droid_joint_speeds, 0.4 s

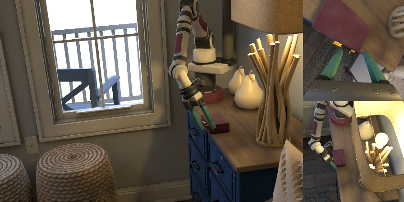R joints -16 48 99 27 49 -14, 371 213 33, -14 41 -90, 29 89 36, 59. Camera 1638 929 651, -75 -58 -33, -59 80 -7

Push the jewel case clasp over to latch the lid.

[0.15, -0.30, -0.05, -0.37, 0.39, 0.07, 0.25]
